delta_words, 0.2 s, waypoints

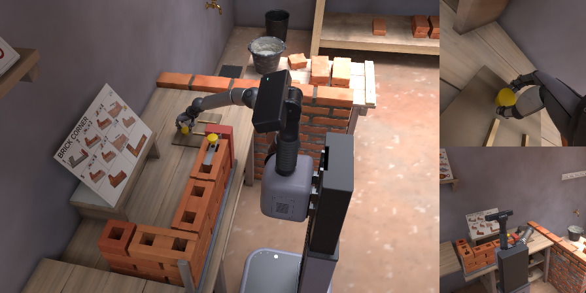R -264 1299 1371, 0 100 0, -91 0 41, 39, tips 13 10 105, 20 61 106, 5 62 106, -8 34 55. Base. Camera 1344, -5 72 69, 100 7 0

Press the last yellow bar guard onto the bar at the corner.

R right 0 close 18t502528493i499489497m500487495r500500498 B500500500
